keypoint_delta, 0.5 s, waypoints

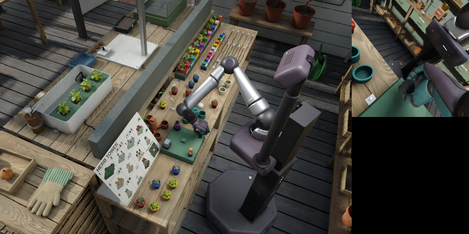R 183 1363 1067, 0 100 0, 100 0 -7, 31, tips 15 21 124, 23 68 125, 5 68 125, -10 42 56, -22 42 51. Base. Camera 1461, 2 75 66, 100 -3 0

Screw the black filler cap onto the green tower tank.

R502521500515500499485500501t502528491i498486496m500485494r500500500l500500500 B500500500
